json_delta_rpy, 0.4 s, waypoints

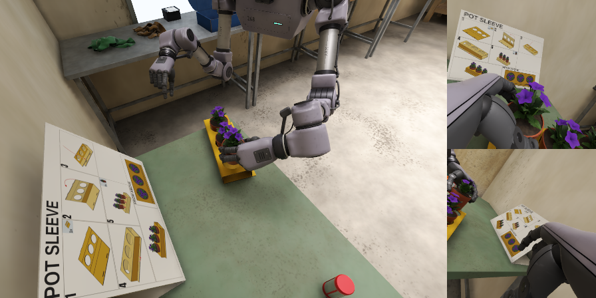R 522 -165 998, 44 23 -87, 77 40 50, 47, tips 15 4 124, 24 88 125, 5 43 74, -11 40 66, -27 37 59. L 594 186 981, -25 -77 -59, -93 35 -6, 61, tips 15 -9 124, 24 -85 126, 5 -84 125, -12 -42 56, -28 -39 51. Base. Camera 936 416 1445, -52 -41 -75, -58 81 -4

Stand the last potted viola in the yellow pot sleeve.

{"right": {"position": {"x": -0.4, "y": 0.7, "z": 0.3}, "rotation": {"roll": 0.0, "pitch": 0.3, "yaw": 0.0}, "thumb": {"thumb_x": 0.0, "thumb_y": -0.3, "thumb_z": 0.0}, "index": {"index_x": -0.2, "index_y": 0.1, "index_z": 0.0}, "middle": {"middle_x": 0.0, "middle_y": 0.0, "middle_z": 0.1}, "ring": {"ring_x": -0.1, "ring_y": 0.0, "ring_z": 0.1}, "little": {"little_x": 0.0, "little_y": 0.0, "little_z": 0.1}}, "left": {"position": {"x": -2.8, "y": 0.5, "z": 0.0}, "rotation": {"roll": -0.3, "pitch": 0.1, "yaw": -0.5}, "grip": 0.49, "thumb": {"thumb_x": 3.0, "thumb_y": -15.0, "thumb_z": -1.0}, "index": {"index_x": -0.9, "index_y": 9.0, "index_z": -0.6}, "middle": {"middle_x": 0.0, "middle_y": 6.1, "middle_z": -0.5}, "ring": {"ring_x": 0.0, "ring_y": -1.0, "ring_z": -1.0}, "little": {"little_x": 0.2, "little_y": -0.1, "little_z": -0.1}}, "base": {"forward": -0.3, "left": 0.0, "turn_left": 0.0}}
